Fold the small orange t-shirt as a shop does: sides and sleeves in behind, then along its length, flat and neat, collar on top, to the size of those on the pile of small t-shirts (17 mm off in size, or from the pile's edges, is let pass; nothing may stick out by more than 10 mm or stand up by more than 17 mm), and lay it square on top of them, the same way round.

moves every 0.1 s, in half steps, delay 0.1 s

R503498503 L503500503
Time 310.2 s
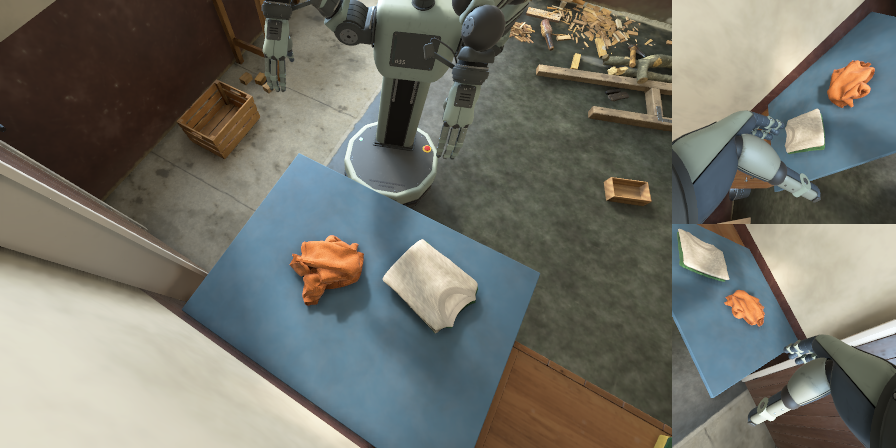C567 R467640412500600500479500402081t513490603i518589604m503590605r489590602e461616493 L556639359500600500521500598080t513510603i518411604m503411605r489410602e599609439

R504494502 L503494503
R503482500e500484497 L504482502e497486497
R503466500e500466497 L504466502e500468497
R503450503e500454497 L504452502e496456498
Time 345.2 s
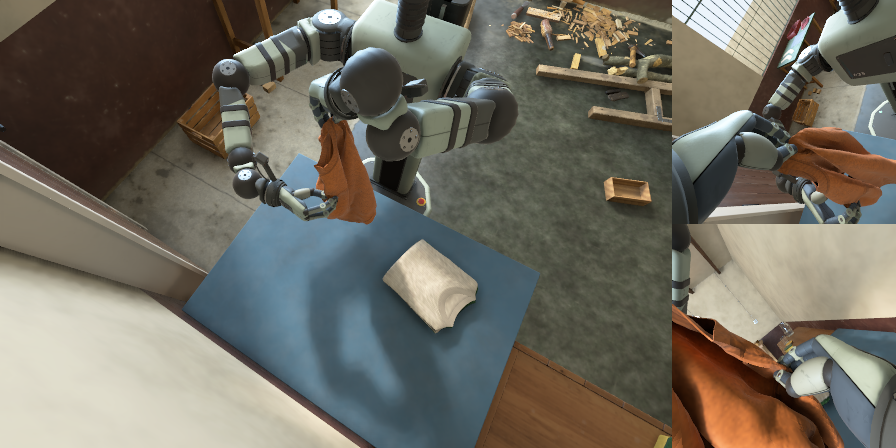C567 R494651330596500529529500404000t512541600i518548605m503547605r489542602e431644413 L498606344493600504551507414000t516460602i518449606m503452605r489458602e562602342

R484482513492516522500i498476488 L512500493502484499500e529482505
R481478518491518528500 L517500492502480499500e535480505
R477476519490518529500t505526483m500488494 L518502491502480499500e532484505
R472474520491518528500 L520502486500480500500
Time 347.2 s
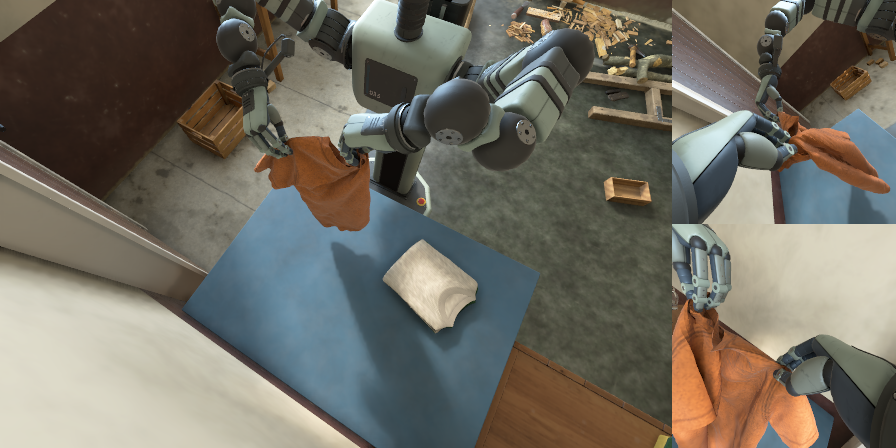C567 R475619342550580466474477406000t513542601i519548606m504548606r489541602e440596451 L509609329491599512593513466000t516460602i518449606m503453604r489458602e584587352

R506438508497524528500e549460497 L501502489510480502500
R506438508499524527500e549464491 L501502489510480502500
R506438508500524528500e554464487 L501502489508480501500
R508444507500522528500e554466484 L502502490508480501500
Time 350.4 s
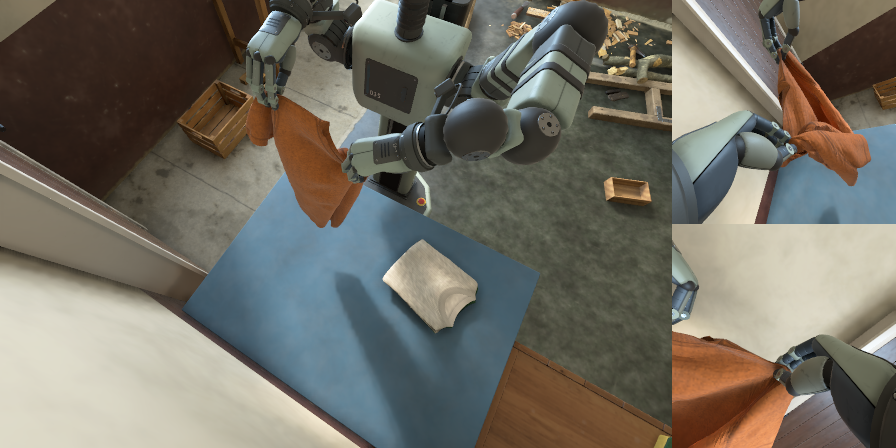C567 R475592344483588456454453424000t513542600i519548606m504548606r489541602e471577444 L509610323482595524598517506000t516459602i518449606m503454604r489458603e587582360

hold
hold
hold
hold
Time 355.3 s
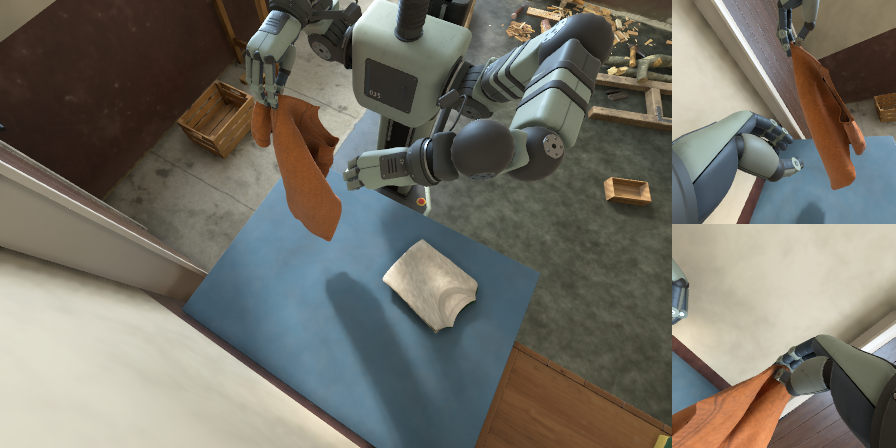C567 R475592344483588456454453424000t513542600i519548606m504548606r489541602e471577444 L512613320479591537597517515022t512478604i518443605m503443605r489443602e590585355

L530510476524488501500t500504500i500497500m500496500r500496500
L525512483524488501500t500501500i500499500m500499500r500499500
L517516489524490504500t500504500i500497500m500497500r500497500
L511520494526490507500t500501500i500499500m500500499r501500500
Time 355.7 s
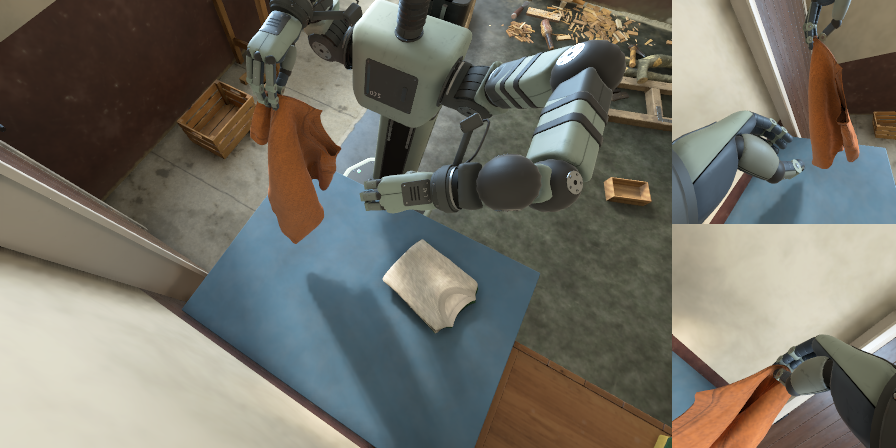C567 R476592344483588456454453424000t513542600i519548606m504548606r489541602e471577444 L518615315474583549595514526027t512481604i518441605m503440605r489440602e596591350

L506528498529492510500t500504500i500496500m500497500r500497500
L504534499527492511500t501501500i500499500m500499500r500499500
L504540499527492511500t501504500i500497500m500496500r500496500e512522483
L504546499528490509500t500501500i500499500m500499500r500499500
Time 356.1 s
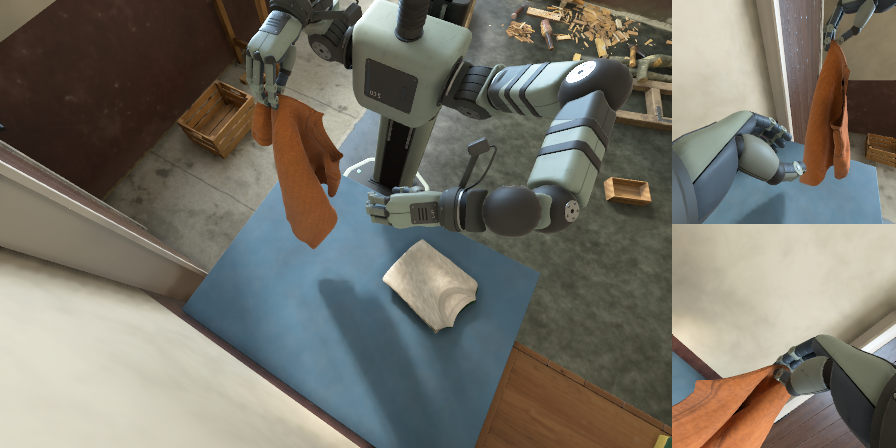C567 R476592344483588456454453424000t513542600i519548606m504548606r489541602e471577444 L520620314466570563593514535032t512483604i518438605m503438605r490438602e601596346

L504550502528490509500t500504500i500496500m500496500r500496500
L504554502527492511500t500501500i500499500m500499500r500499500
L503556500527492511500t500504500i500497500m500496500r500496500
L503558500529490510500t500501500i500499500m500499500r500499500
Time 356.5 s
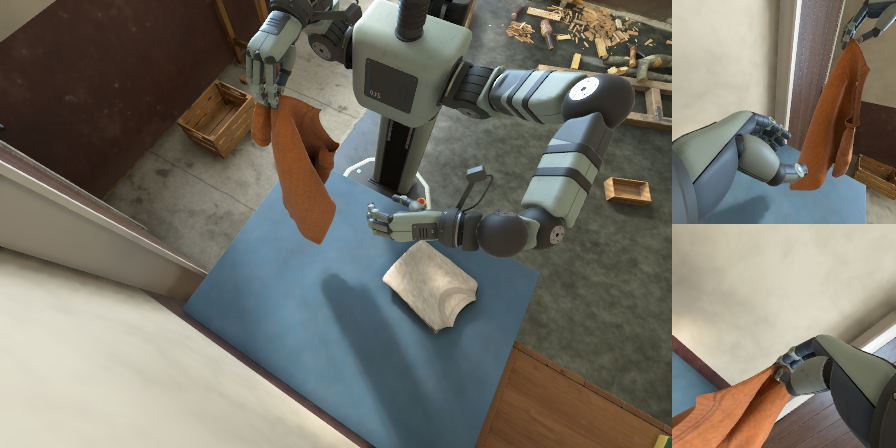C567 R476592344483588456454453424000t513542600i519548606m504548606r489541602e471577444 L520630313457553573589513544038t513486604i518435605m503435605r490435602e604600342

L503558500528490509500t500504500i500496500m500497500r500496500
L503556503526492510500t500501500i500499500m500500501r500499500
L503554503527492511500t500504500i500497500m500497500r500497500
L503552503529492510500t500501500i499500500m500499500r500500499
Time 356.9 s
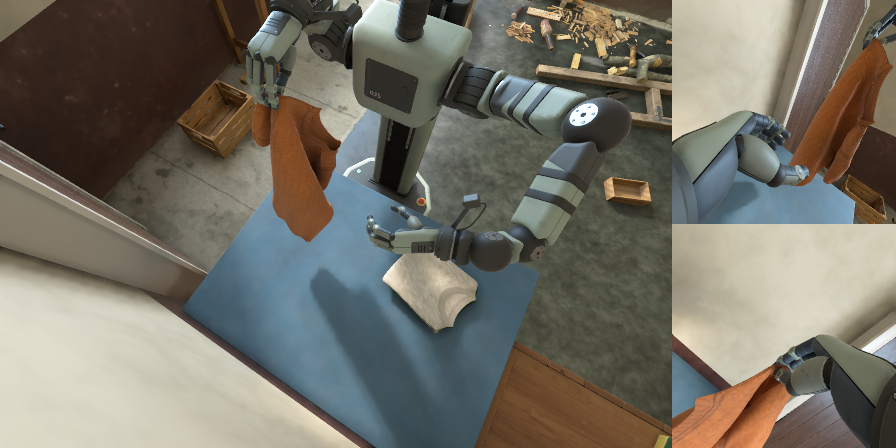C567 R476592344483588456454453424000t513542600i519548606m504548606r489541602e471577444 L521642313449535578585509552043t512489604i518432605m503433605r489432602e607608337

L501548502528492509500t500503500i500496500m500496500r500497500
L501544502526490510500t501500500i500499500m500499500r500499500
L501538504527490511500t500503500i500496500m500497500r500496500
L501530504527492511500t500506500i500494500m500494500r500494500
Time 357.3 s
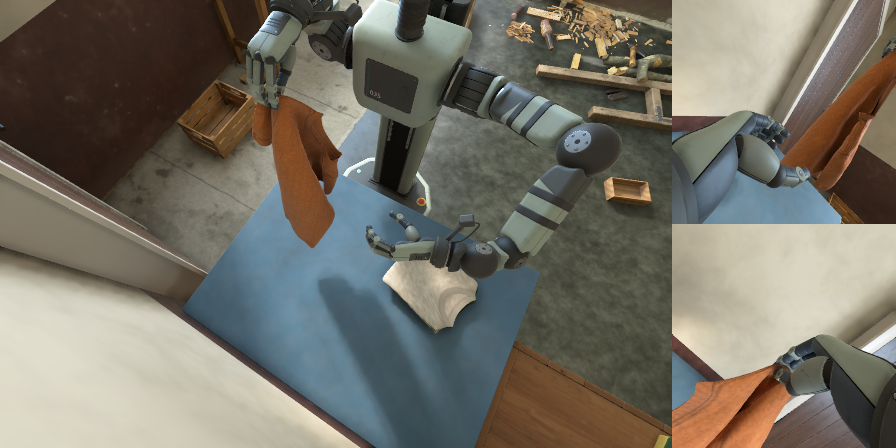C567 R476592344483588456454453424000t513542600i519548606m504548606r489541602e471577444 L521652313442515580581504558048t513491605i518430605m503430605r489430602e609618333

L501520504521494506500t500508500i500492500m500492500r500492500
hold
L500500503t500504500
hold
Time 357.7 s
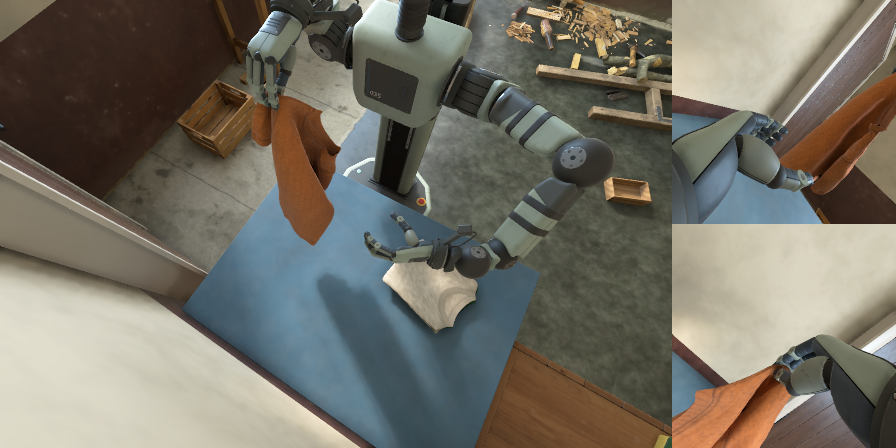C567 R476592344483588456454453424000t513542600i519548606m504548606r489541602e471577444 L521656313438500578578500562062t513498605i518423605m503423605r489422602e611624331

hold
hold
hold
hold
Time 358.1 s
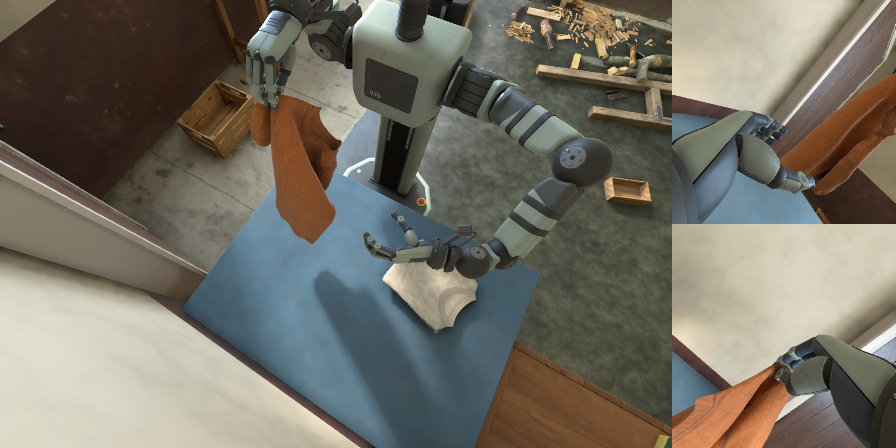C567 R476592344483588456454453424000t513542600i519548606m504548606r489541602e471577444 L521656313438500578578500562065t512500605i518422605m503422605r489421602e610624331

hold
hold
hold
hold
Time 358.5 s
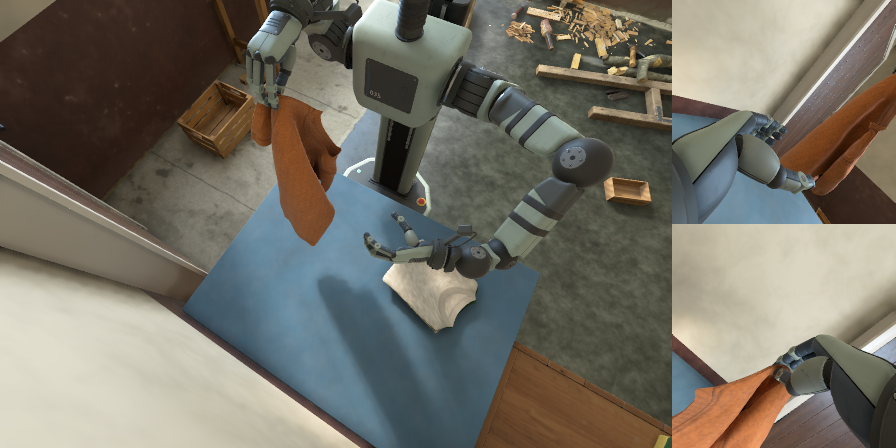C567 R476592344483588456454453424000t513542600i519548606m504548606r489541602e471577444 L521656313438500578578500562065t512500605i518422605m503422605r489421602e610624331

hold
hold
hold
hold
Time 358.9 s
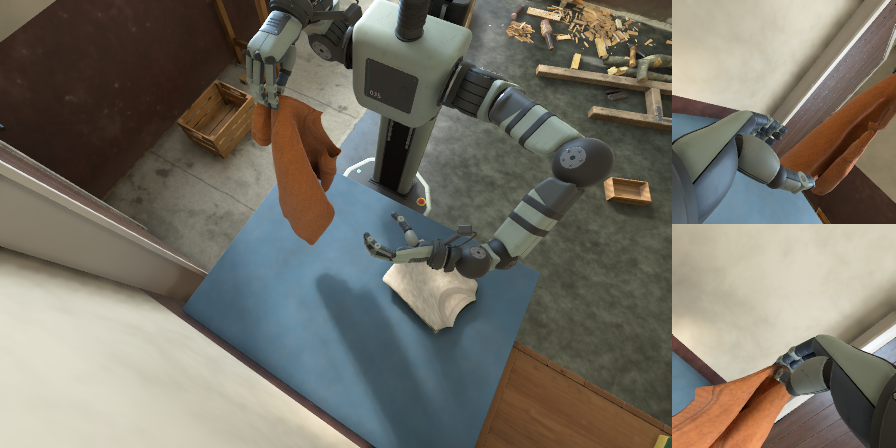C567 R476592344483588456454453424000t513542600i519548606m504548606r489541602e471577444 L521656313438500578578500562065t512500605i518422605m503422605r489421602e610624331

hold
hold
hold
hold
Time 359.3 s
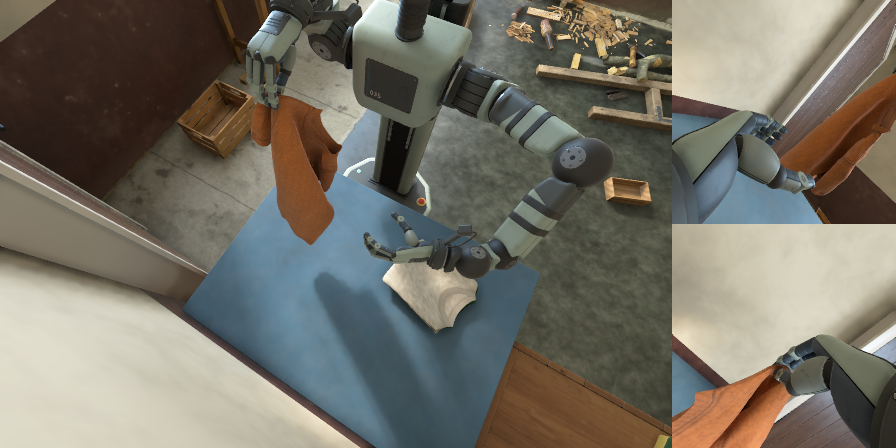C567 R476592344483588456454453424000t513542600i519548606m504548606r489541602e471577444 L521656313438500578578500562065t512500605i518422605m503422605r489421602e610624331

hold
hold
hold
hold
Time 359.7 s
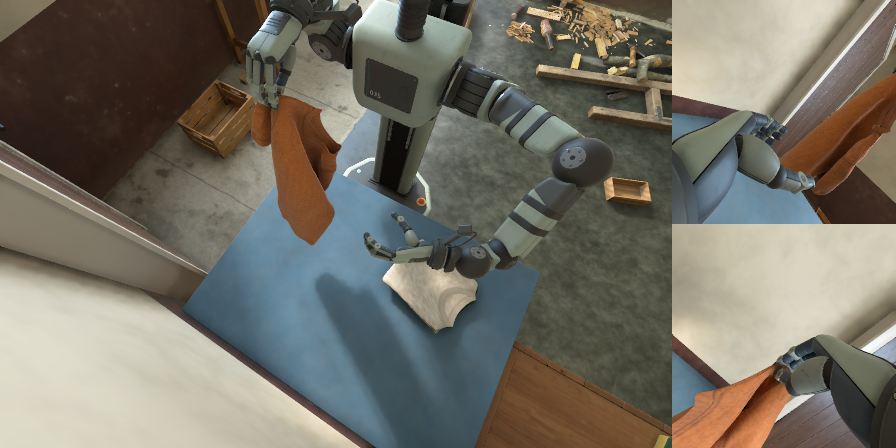C567 R476592344483588456454453424000t513542600i519548606m504548606r489541602e471577444 L521656313438500578578500562065t512500605i518422605m503422605r489421602e610624331

hold
hold
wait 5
L492496519500494500500t500499500i500501500
L485492533500488500500m500501500r500501500
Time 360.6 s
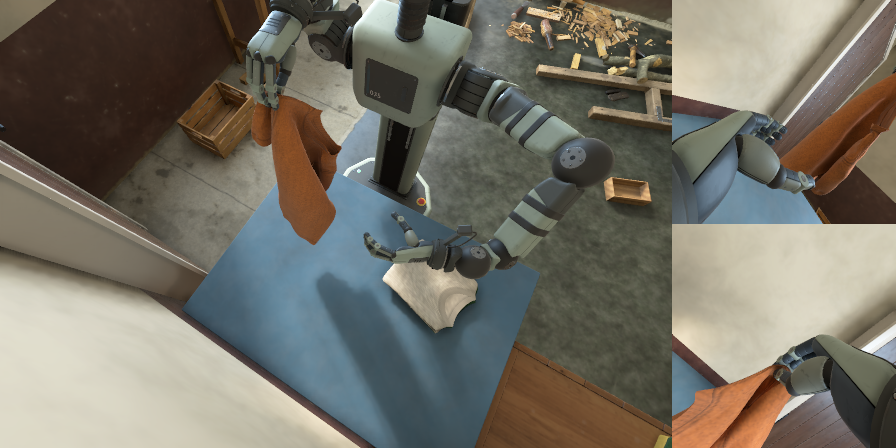C567 R476592344483588456454453424000t513542600i519548606m504548606r489541602e471577444 L521656313438500578578500562065t512500605i518422605m503422605r489421602e610624331

L479490548500484500500t500495501i500503501
L476488553500484500500t500499500i500501500
L472488561500484500500t500496500i500503500m500501500
L469488564500484500500t500502500i500499500r500501500
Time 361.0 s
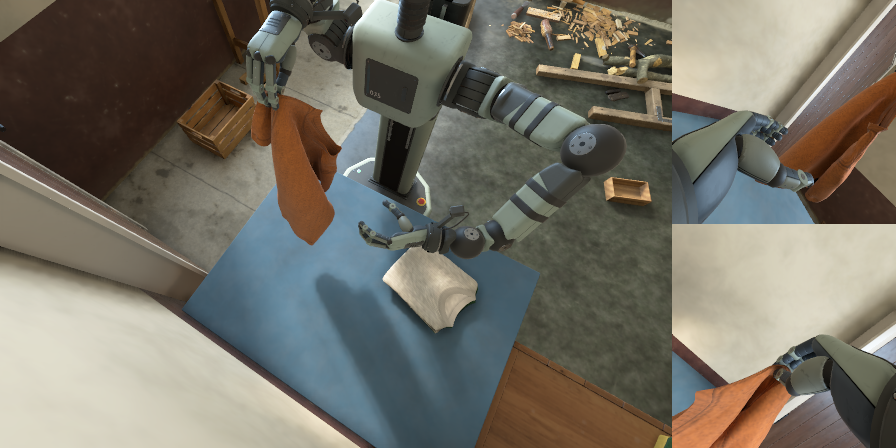C567 R476592344483588456454453424000t513542600i519548606m504548606r489541602e471577444 L517654320430500572572500570061t513497605i518424606m503423605r489422602e612617334

L470488565500484500500t500498500i500501500m500502500
L470488565498484501500t500502500i500499500m500500499
L471488562499484498500t500495500i500503500m500501500
L471488557499484498500t500501500i500500499r500501500
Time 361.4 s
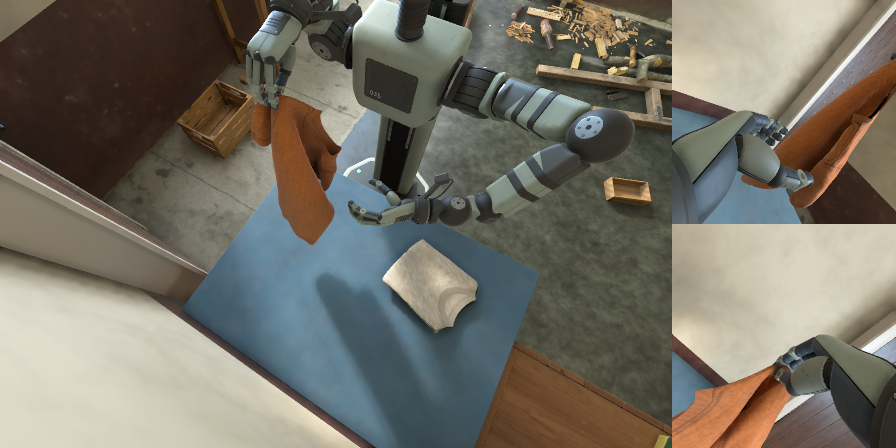C567 R476592344483588456454453424000t513542600i519548606m504548606r489541602e471577444 L511652333422500563563500578059t513497605i518425606m503424605r489423602e611612337

L476490550500484500500t500498500i500501500m500502500
L483494539500484500500t500502500i500499500m500501500
L490496523i500499500
Lm500499500
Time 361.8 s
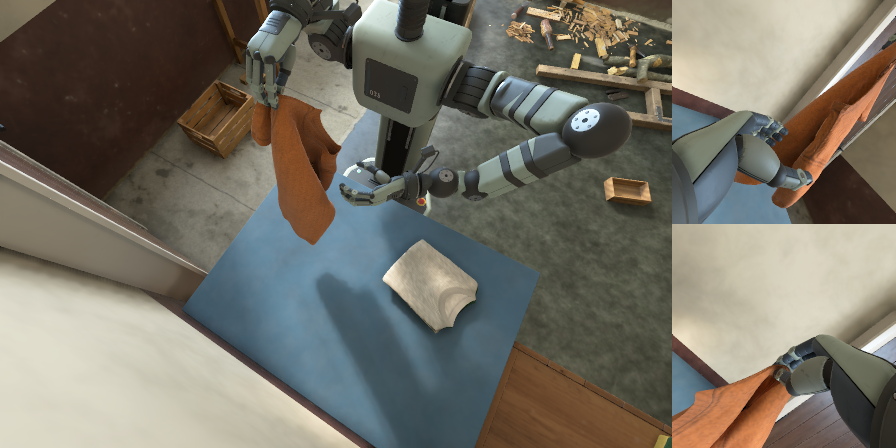C567 R475592344483588456454453424000t513542600i519548606m504548606r489541602e471577444 L506650342415500553553500585057t513495605i518425605m503425605r489424602e608609337

L500498503
hold
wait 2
L498498504
L497496505
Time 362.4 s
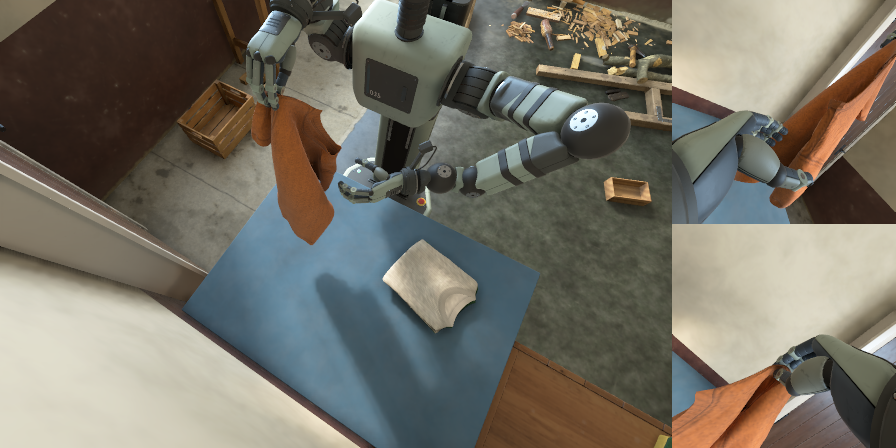C567 R476592344483588456454453424000t513542600i519548606m504548606r489541602e471577444 L505650343415500552552500585059t512497605i518424605m503424605r489424602e608609337

L497496505
hold
hold
L491500508t500502499i500501500m500501500r500501500
L481500515t500499499i500502500m500502500r500502500
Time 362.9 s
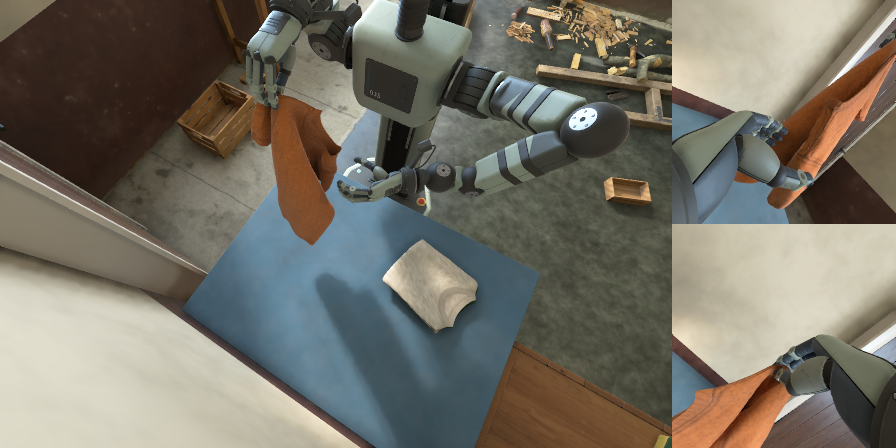C567 R475592344483588456454453424000t513542600i519548606m504548606r489541602e471577444 L505650343415500552552500585059t512497605i518424605m503424605r489424602e607609337

L472500520t500496500i500504500
L466498522t501485500i500510500m500506500r500502500
L465498523t500498500i500501500m500501500
L469498522t500501500i500499500m500501500r500502500
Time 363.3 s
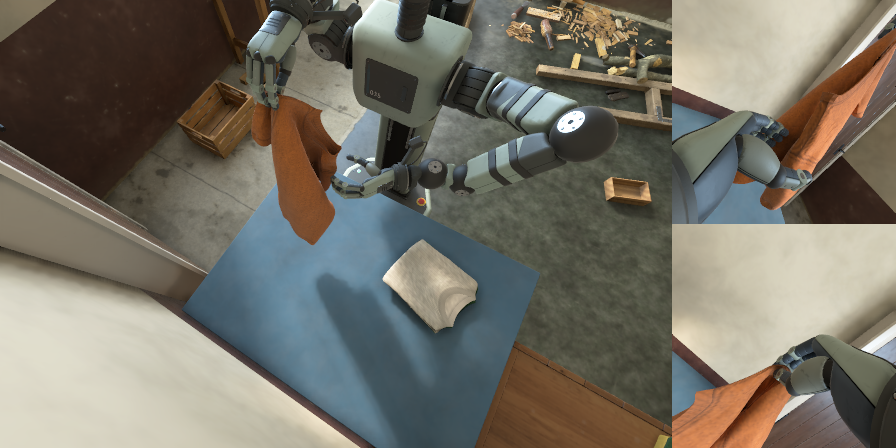C567 R476592344483588456454453424000t513542600i519548606m504548606r489541602e471577444 L500650346415500553553500585051t513492605i518429605m503427605r490426602e601609335

L477498519t500504500i500498500m500501500r500502500
L483498514t500502500i500499500m500501500
hold
Lm500499500
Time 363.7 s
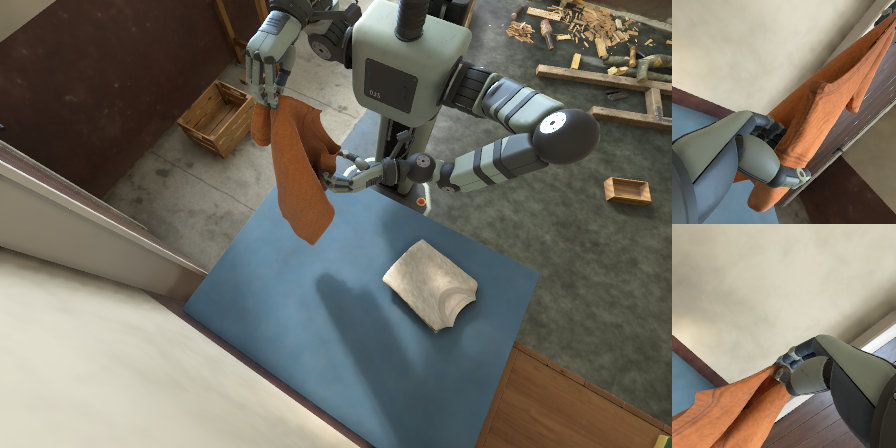C567 R475592344483588456454453424000t513542600i519548606m504548606r489541602e471577444 L494650350415500552552500585051t513492605i518429605m503429605r490428602e594608334

hold
Lt500497500i500503500m500503500r500503500
Lt500491500i500505500
Lt500499500i500501500m500501500r500501500
Lt500496500i500503500m500502500r500501500
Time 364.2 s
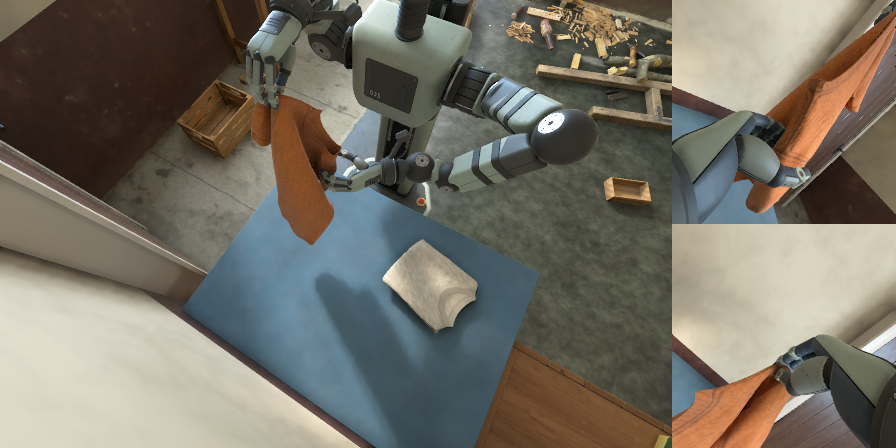C567 R476592344483588456454453424000t513542600i519548606m504548606r489541602e471577444 L494650350415500552552500585046t513490605i518431605m503431605r490430602e594608334

Lt501486498i500509499m500506499r500504500
Lt500499500i500501500m500501500r500501500
Lt499500500i500501500m500501500r500503500
Lt499506500i500498500m500500501
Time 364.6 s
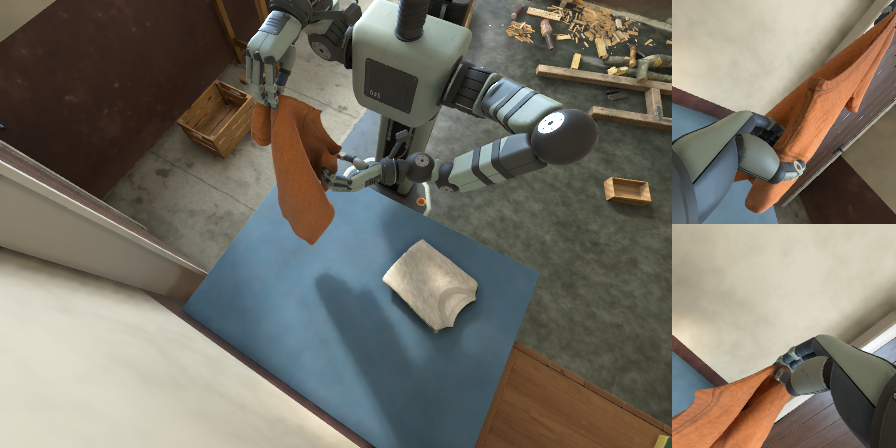C567 R475592344483588456454453424000t513542600i519548606m504548606r489541602e471577444 L494650350415500552552500585032t513481604i518437605m503434605r490433602e594608334

Lt500499500i500503500m500504500r500503500
Lt501496500i500502500m500501500r500506500
Lt501483497i500509499m500504499
Lt500499500i500501500m500502500r500502500
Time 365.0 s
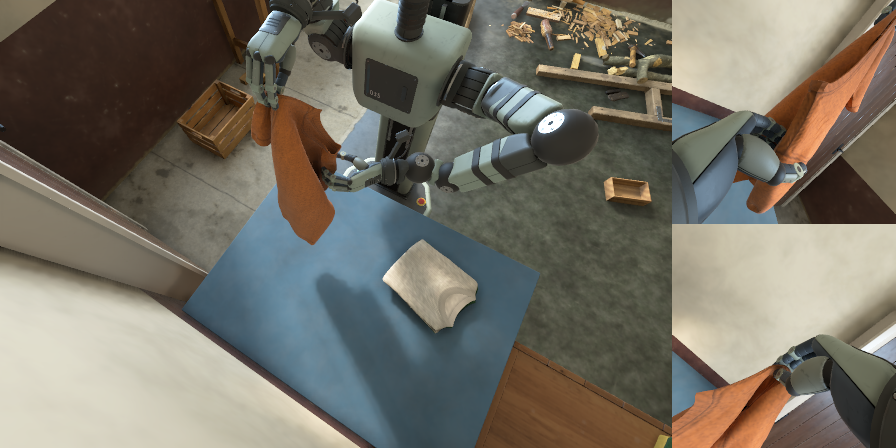C567 R475592344483588456454453424000t513542600i519548606m504548606r489541602e471577444 L494650350415500552552500585034t513484604i518437605m503436605r490436602e594608334

Lt500493499i500505500m500504500r500503500
Lt500504501i500499500m500500501r500501500
Li500501500m500503500r500502500
Lt500494498i500504499m500503499r500504500
Lt501482495i500510498m500506498r500505500
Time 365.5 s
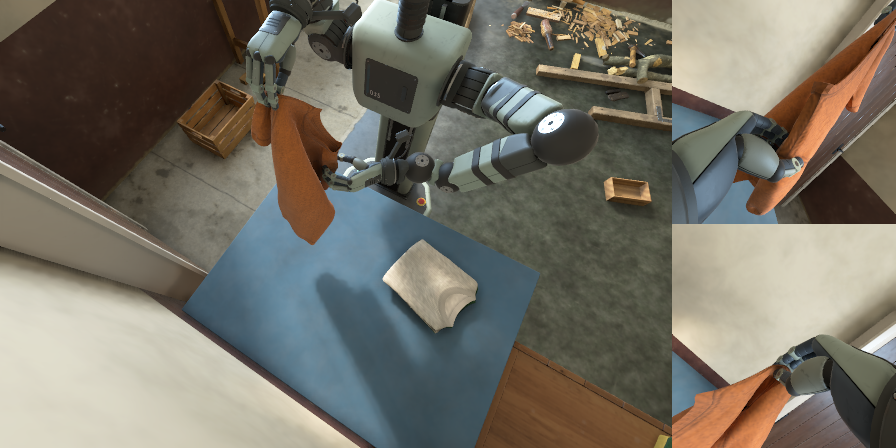C567 R475592344483588456454453424000t513542600i519548606m504548606r489541602e471577444 L494650350415500552552500585025t513478604i518441605m503439605r490440602e594608334

Lt502481494i500511497m500505498
Lt503477490i499514496m500508498r500503500
Lt502483491i499511496m500507498r500503500
Lt503480489i499515494m500508498r500504500
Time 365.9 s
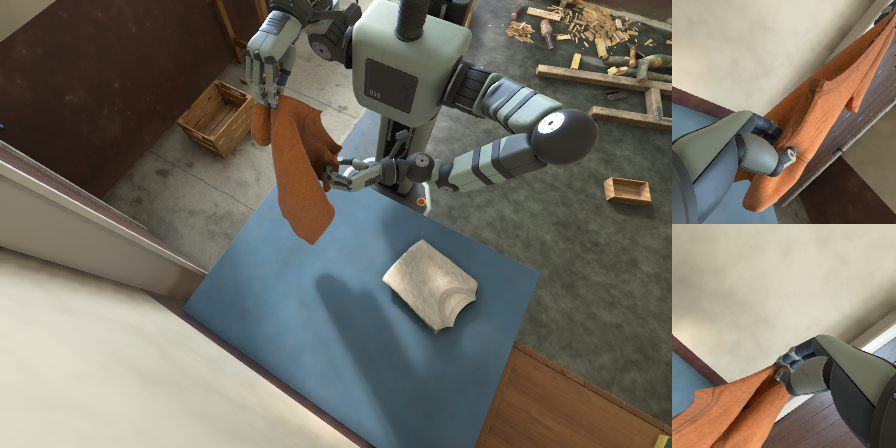C567 R475592344483588456454453424000t513542600i519548606m504548606r489541602e471577444 L494650350415500552552500585001t514461599i517450603m503446603r490445602e594608334

Lt503480488i500516493m500507498r500504500
Lt504479487i500518493m501507498r500504500
Lt504478486i501519492m501507498r500503500
Lm501507498r500503500
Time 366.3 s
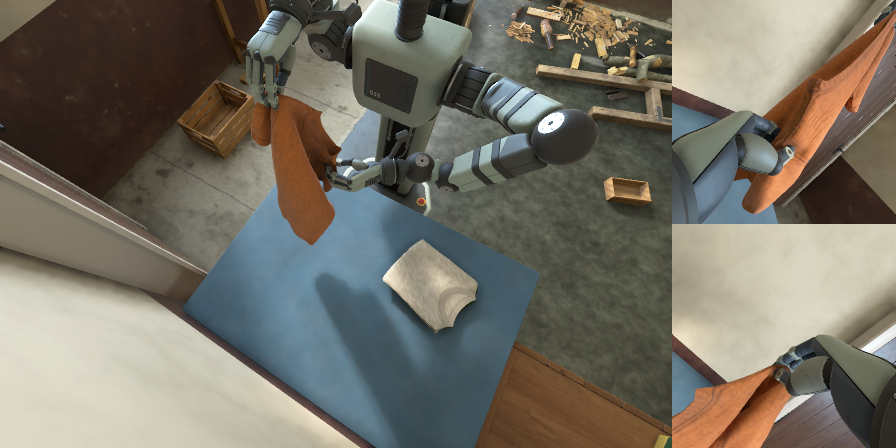C567 R475592344483588456454453424000t513542600i519548606m504548606r489541602e471577444 L494650350415500552552500585000t513460599i516450604m503450603r490450602e594608334

Lt505477486i503520492
Lm500508497
Lt505476485i502521491r500502500
Li499522490m500508497r500502500
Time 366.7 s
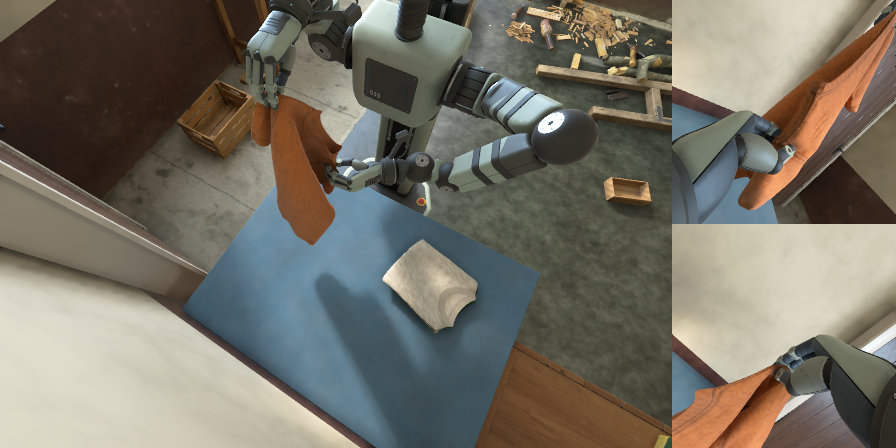C567 R475592344483588456454453424000t513542600i519548606m504548606r489541602e471577444 L494650350415500552552500585000t515459600i518450605m504452603r490453602e594608334

Lt502477485r500502500
Li498523489r500502500
Lm500506498
Li499524489
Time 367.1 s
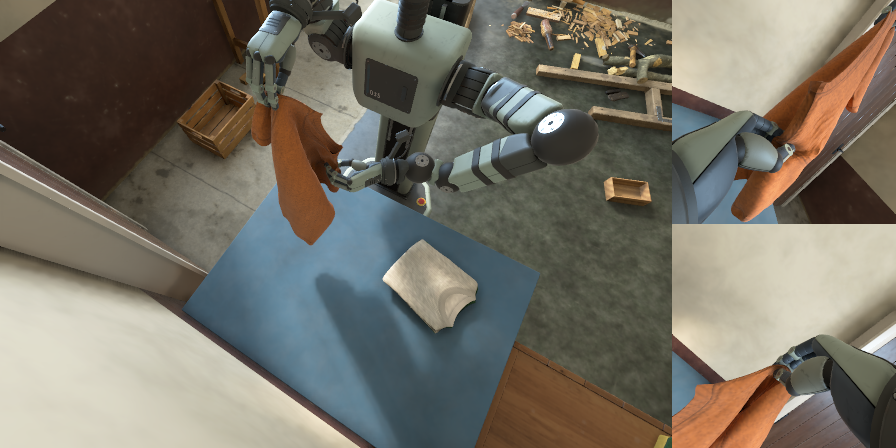C567 R475592344483588456454453424000t513542600i519548606m504548606r489541602e471577444 L494650350415500552552500585000t515457600i517449605m503455603r490455602e594608334

Lt503477484
Lt503476484m501505497r500501500
hold
Li499525488
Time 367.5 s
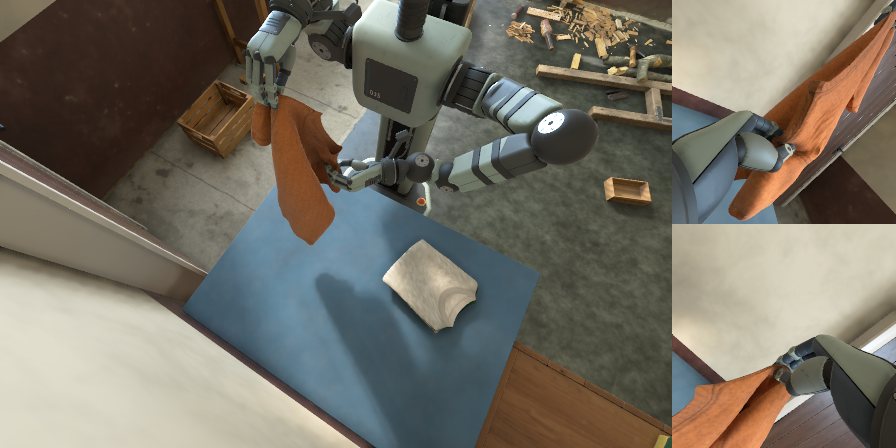C567 R475592344483588456454453424000t513542600i519548606m504548606r489541602e471577444 L494650350415500552552500585000t515458600i518449605m503456603r490456602e594608334

hold
L501500502m501506497
hold
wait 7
Le506510498
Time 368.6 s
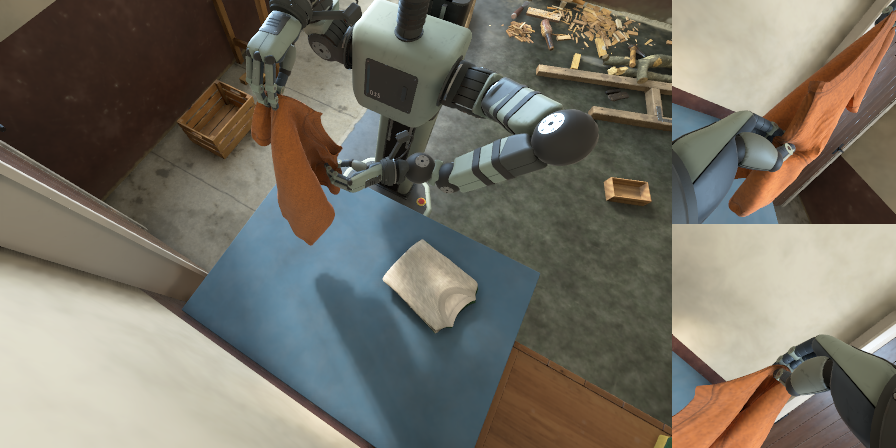C567 R475592344483588456454453424000t513542600i519548606m504548606r489541602e471577444 L494650350415500552552500585000t515457600i517449605m504456603r490457602e594608334

L501500504e525528490
L501500504e541544485
Le544552485
Le544554488
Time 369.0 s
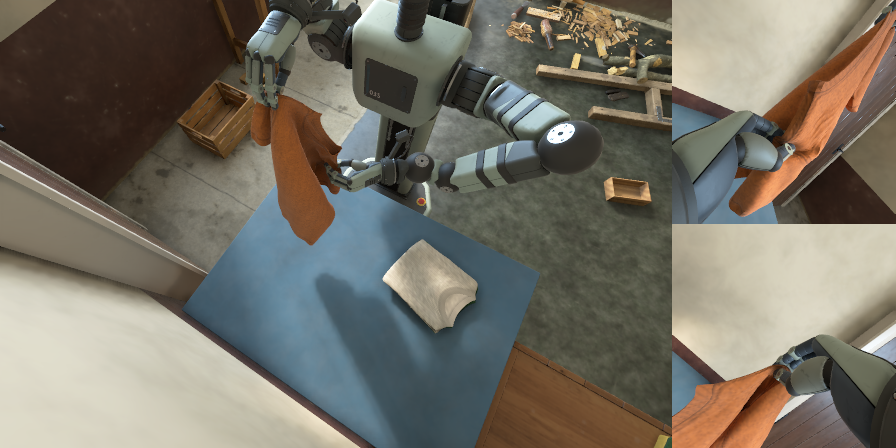C567 R475592344483588456454453424000t513542600i519548606m504548606r489541602e471577444 L494650350415500552552500585000t515457600i517449605m504456603r490457602e599613332

Le538554490
L500498503e535554492
Le531552493
Le525552496
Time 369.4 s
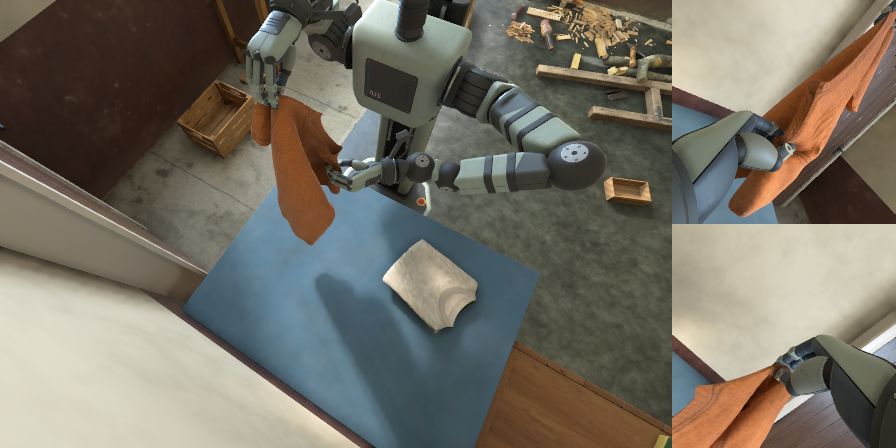C567 R475592344483588456454453424000t513542600i519548606m504548606r489541602e471577444 L494650350415500552552500585000t515457600i517449606m504456603r490457602e607624329

Le522548495
R499500506 L503498500496500498500e518538501
R496504508500498497500 L510492497489500493500
R494508515502498496500 L518488493483500488500
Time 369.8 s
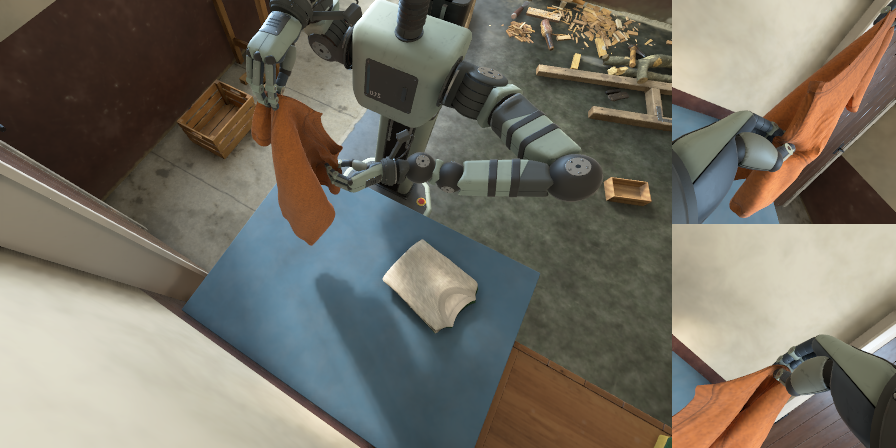C567 R475593344483588456454453424000t513542600i519548606m504548606r489541602e471577444 L495650349415502552552501585000t515457600i517449606m504456603r490457602e612634329

R492512519503498495500 L522484490480500485500
R492514522502498496500 L527484486479502484500
R490516523502498496500 L532482482479502484500
R490516523503498497500 L535482482479500484500
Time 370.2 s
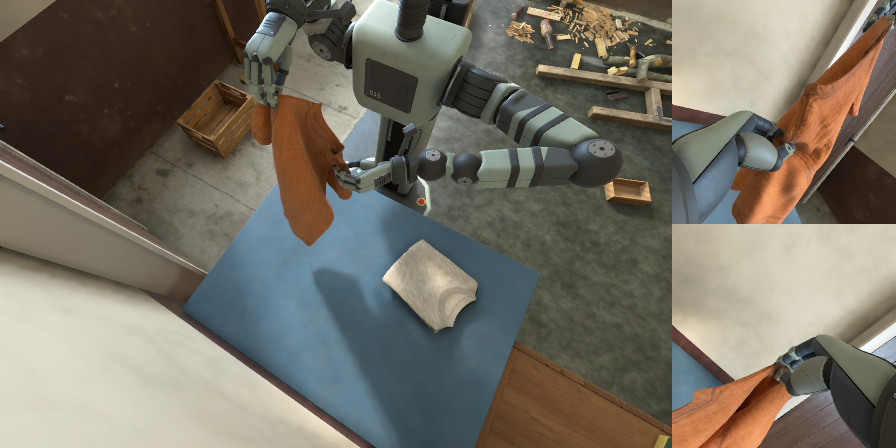C567 R474595347487589457454456423000t513542600i519548606m504548606r489541602e468578447 L500647346416518552553507584000t515457600i517449606m504456603r490457602e620630334

R490518526505498496500 L536480481480500485500
R491518528503498495500 L536478481480500485500
R490520529502498496500 L536476481479500484500
R490518529502498496500 L531476485479502484500
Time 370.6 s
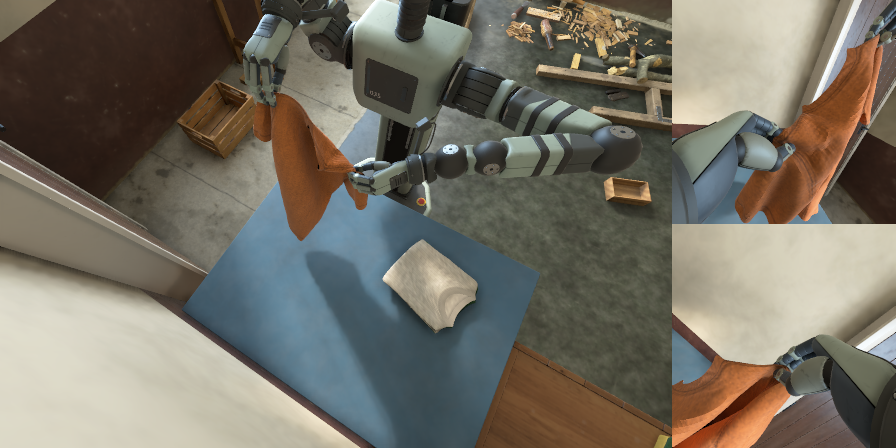C567 R472599352490591459454459421000t513542600i519548606m504548606r489541602e463580451 L507644342419535548554513583000t515457600i517449606m504456603r490457602e629628340

R491518528502498496500e468516508 L529476485479502484500
R492518525502498496500e466518502 L526476487479500484500
R492518522505498496500e471516505 L521474491480500485500e505492509
R493516523505498496500 L516474495481500482500
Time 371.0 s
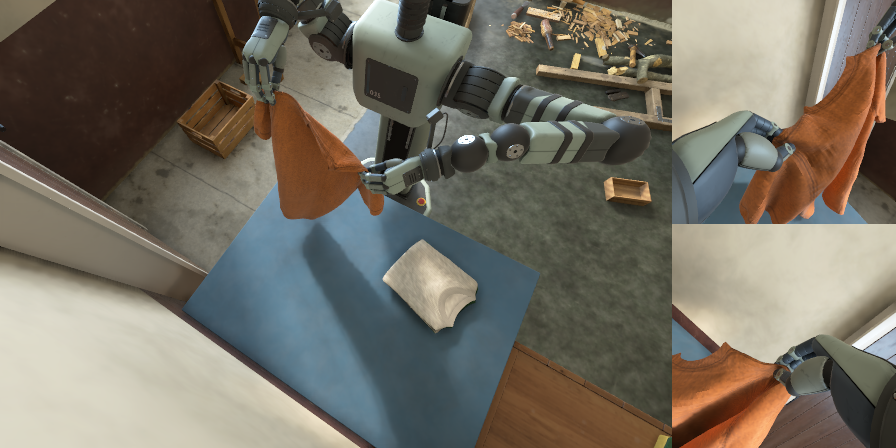C567 R470604357493591460454461420000t513542600i519548606m504548606r489541602e457583453 L514640338424550542557519580000t515457600i517449606m504456603r490457602e634627345

R496516524503496495500 L512474498481498479500
R496516524502496496500 L510470502480494478500
R494514525502498496500 L508464504481492479500
R496514524503498495500 L508462507480492478500e479450509
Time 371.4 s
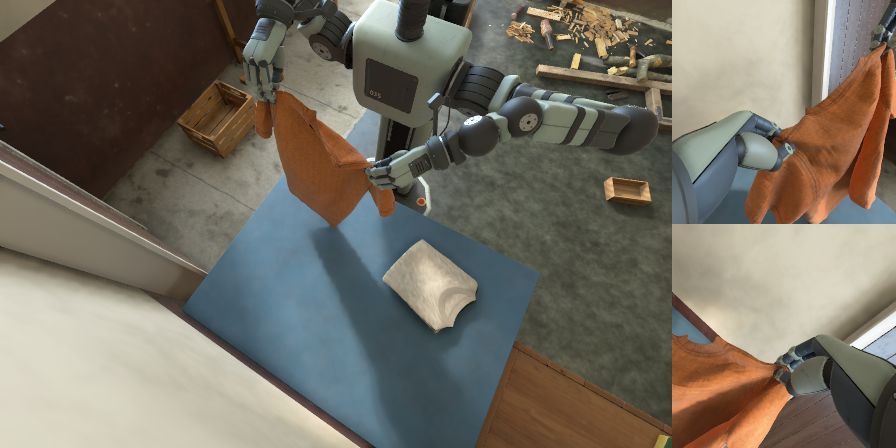C567 R470607361496592462455464418000t513542600i519548606m504548606r489541602e453585456 L516635337432566532558521579000t515457600i517449606m504456603r490457602e632621346

R498514522503496495500 L509460508481494477500e474454506
R498514522503496495500 L509460508482494478500e471454505
R498516522 L509460508482492478500e469454507
R499514521503498497500 L508460509480492478500e466452509
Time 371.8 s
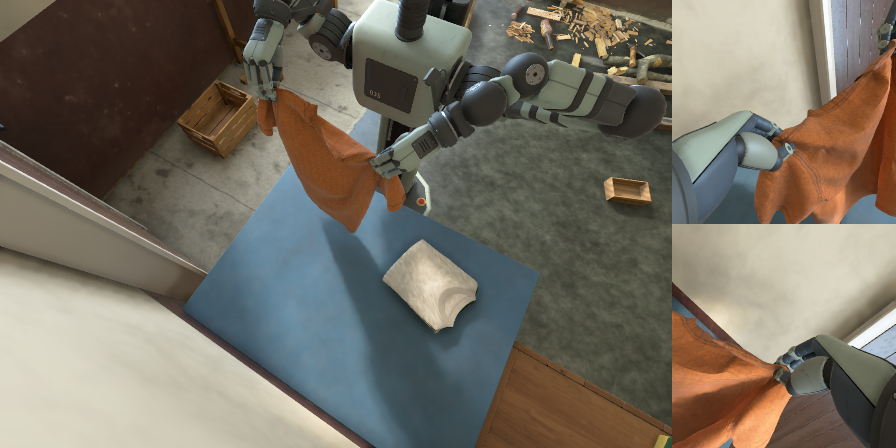C567 R469610366501593464456468416000t513542600i519548606m504548606r489541602e450588460 L519627337442579520558523579000t515457600i517449606m504456603r490457602e628612348

R499512521503496495500 L507460512480494478500e463452512
R499510518503496495500 L507462512481494477500e463450515
R499512518503498495500 L506466511481494477500e464450522
R500510516503498495500 L505470509481492477500
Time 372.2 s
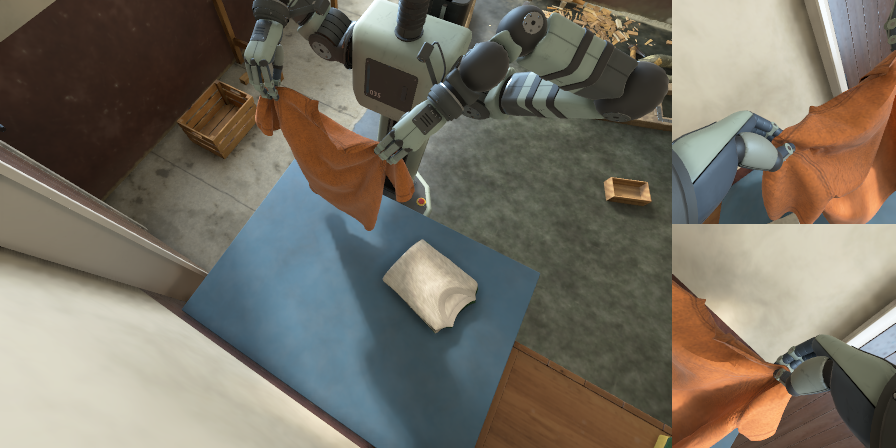C567 R469613369504594466457471415000t513542600i519548606m504548606r489541602e447590462 L520620339455589506558524578000t515457600i517449606m504456603r490457602e621602350

R500508513503496495500 L503474507480492478500
R500506510 L503480507483494483500
R501502507502498499500 L504490505491498489500
hold
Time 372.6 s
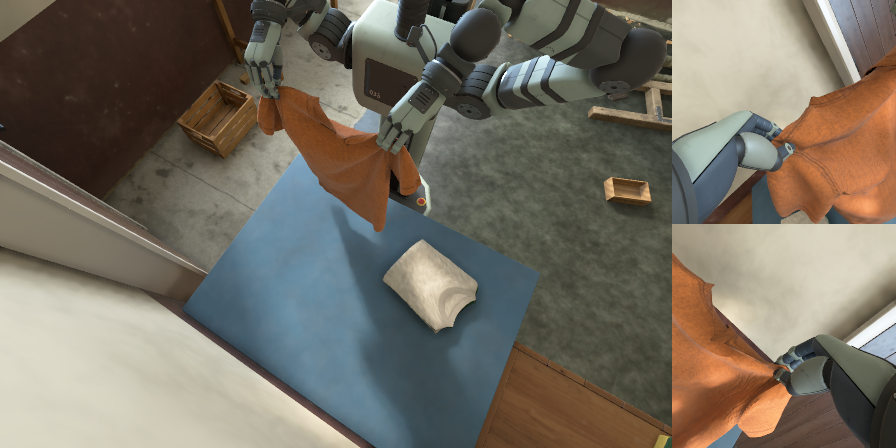C567 R468615372507594468457474413000t513542600i519548606m504548606r489541602e445593464 L521615340468594493558526578000t515457600i517449606m504456603r490457602e614592357

R503498500
hold
hold
hold
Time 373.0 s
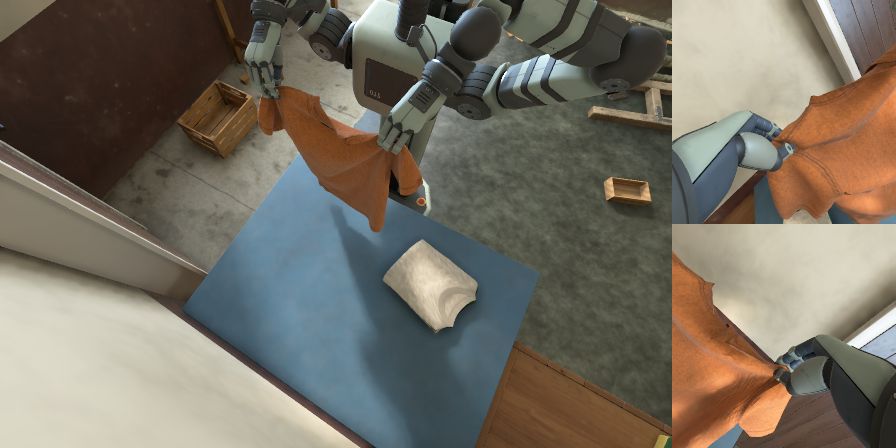C567 R469615371508595468457474413000t513542600i519548606m504548606r489541602e445593464 L522615339469595493558525578000t515457600i517449606m504456603r490457602e614591357

hold
R501500504
hold
hold
